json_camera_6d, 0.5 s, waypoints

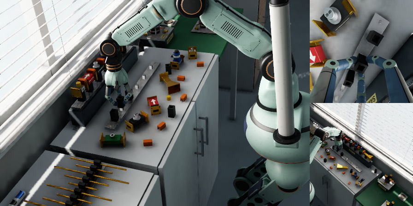R -141 -11 1658, 9 82 56, -92 -15 37, 24, tips 0 -20 146, 19 10 146, -16 9 146. Base. Camera 1002, -9 -81 -58
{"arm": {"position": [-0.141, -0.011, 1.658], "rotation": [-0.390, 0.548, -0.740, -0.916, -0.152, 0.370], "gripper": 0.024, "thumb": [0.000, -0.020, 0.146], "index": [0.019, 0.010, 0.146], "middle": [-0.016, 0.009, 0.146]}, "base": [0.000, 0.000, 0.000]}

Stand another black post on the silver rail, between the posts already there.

{"arm": {"position": [-0.140, 0.004, 1.668], "rotation": [-0.390, 0.548, -0.740, -0.917, -0.153, 0.369], "gripper": 0.009, "thumb": [0.000, -0.011, 0.142], "index": [0.005, 0.003, 0.139], "middle": [-0.003, 0.004, 0.139]}, "base": [0.000, 0.000, 0.000]}
